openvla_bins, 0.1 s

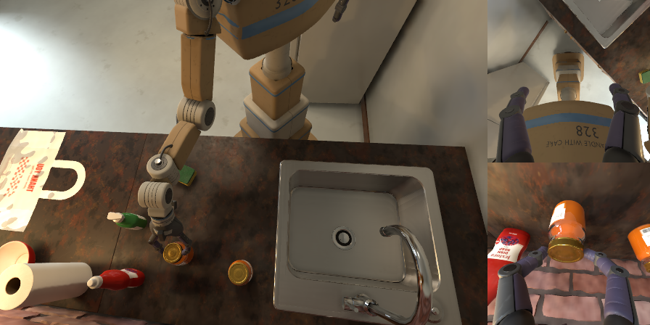R -215 273 747, 2 81 58, 100 3 -9, 54, tips 0 -40 146, 0 30 146. L 263 -368 540, 10 37 92, -77 62 -16, 126, tips 0 75 146, 0 -74 147. Camera 879, -10 -37 -92

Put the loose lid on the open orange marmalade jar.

128 128 128 128 128 128 79 128 125 129 128 132 130 128 128 128 128 128 128 255 128 128 128 128 128 128
